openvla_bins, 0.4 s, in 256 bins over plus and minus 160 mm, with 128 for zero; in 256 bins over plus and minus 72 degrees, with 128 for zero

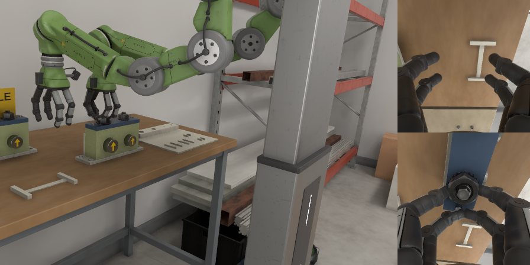R -328 -50 1212, -9 97 23, 93 17 -32, 33, tips 18 -24 146, 18 25 146, -18 6 139, -18 -5 139. L -419 -39 1046, -8 96 25, 82 21 -53, 70, tips 18 43 146, 18 -43 146, -18 -43 146, -18 43 147. Base. Camera 426, 9 -96 -25

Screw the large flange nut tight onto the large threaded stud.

122 126 134 124 186 143 37 128 126 130 128 131 132 128 133 133 128 123 134 128 128 128 128 128 128 141 128 128 128 128 128 128 128 128 128 128 128 128 128 128 128
